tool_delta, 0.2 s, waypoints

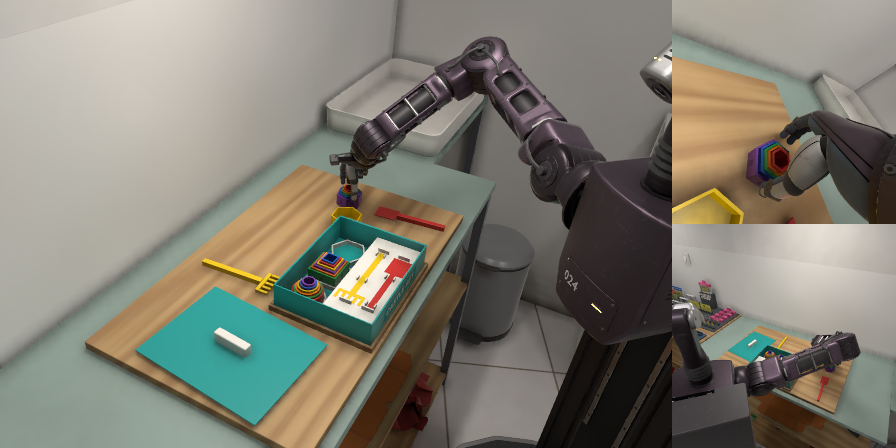R 66 714 1147, -1 100 0, -22 0 98, 61, tips 12 2 105, 20 76 105, 5 76 105, -8 33 53, -18 33 47. Base. Camera 773, 3 58 81, 100 -5 0

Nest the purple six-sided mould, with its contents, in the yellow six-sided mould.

R498499515500500500501t500500500i500500500m500500500r500501502l500500501 B500500500
